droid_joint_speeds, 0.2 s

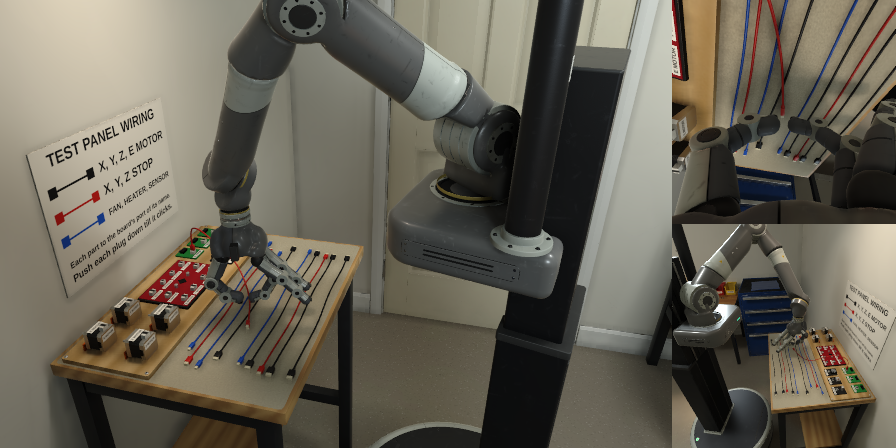R joints -57 49 -40 120 -107 -45 -46, 451 190 55, -8 5 -100, -86 -51 4, 9, tips 0 -17 158, 30 122 159, 0 15 160, -30 124 157. Torso joints 848. Base. Camera -155 898 694, 43 -78 -45, -88 -48 -1

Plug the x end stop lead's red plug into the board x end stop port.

[-0.03, 0.07, 0.11, 0.00, 0.09, 0.10, -0.02, 0.94, 0.000, 0.000, 0.000, 0.000, 0.000, 0.000, 0.000, 0.000, 0.000, 0.000, 0.000, 0.000, 0.000, 0.000, 0.000, 0.00]
